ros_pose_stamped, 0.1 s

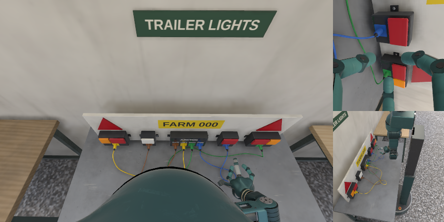R 336 -332 143, 90 -16 -40, 25 -56 79, 45, tips 0 -31 152, 27 16 152, -26 15 152. Base. Camera 102 4 900, 58 3 -81, 5 -100 0
pose: {position: {x: 0.3358, y: -0.3324, z: 0.1432}, orientation: {x: 0.758, y: 0.353, z: 0.450, w: 0.313}}
gripper: {position: 0.0451}
thumb: {thumb_x: 0.0000, thumb_y: -0.0310, thumb_z: 0.1521}
index: {index_x: 0.0270, index_y: 0.0156, index_z: 0.1525}
middle: {middle_x: -0.0264, middle_y: 0.0152, middle_z: 0.1525}
base: {forward: 0.0000, left: 0.0000, turn_left: 0.000}

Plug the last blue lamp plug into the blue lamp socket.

pose: {position: {x: 0.3170, y: -0.3336, z: 0.1566}, orientation: {x: 0.757, y: 0.353, z: 0.452, w: 0.313}}
gripper: {position: 0.0462}
thumb: {thumb_x: 0.0000, thumb_y: -0.0315, thumb_z: 0.1523}
index: {index_x: 0.0274, index_y: 0.0157, index_z: 0.1525}
middle: {middle_x: -0.0260, middle_y: 0.0153, middle_z: 0.1524}
base: {forward: -0.0001, left: 0.0000, turn_left: -0.001}
